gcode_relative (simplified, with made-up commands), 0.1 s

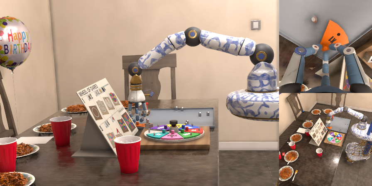R 670 10 801, 0 0 -100, -19 98 0, 22, tips 0 -19 146, 17 10 147, -17 10 147. Base. Camera 304 2194 1292, 16 -97 -16, -99 -15 -5

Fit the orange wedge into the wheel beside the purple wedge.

G91 G1 X0.0 Y-0.1 Z-3.0 A0.0 B0.0 C0.0 S22.1
